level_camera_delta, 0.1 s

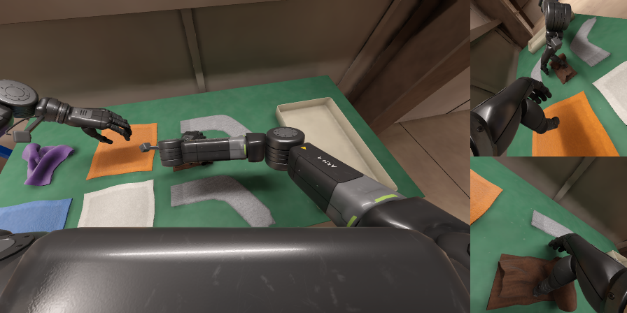R -175 564 341, 1 100 8, 10 -8 99, 96, tips 15 -9 124, 21 103 125, 4 103 125, -12 104 121, -28 102 104. L -410 453 319, 8 100 2, -97 9 -24, 46, tips 15 -16 124, 21 -77 125, 4 -77 125, -13 -77 122, -27 -79 110. Base. Head 0 60. Camera 1406, 0 88 48, 100 0 0

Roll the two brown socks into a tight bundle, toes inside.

R499474502501500500500t501493497i500506498m500506498r500506499l500504497 L500500500500500500501t500500500i500500500m500500500r500501500l500500500 B500500500
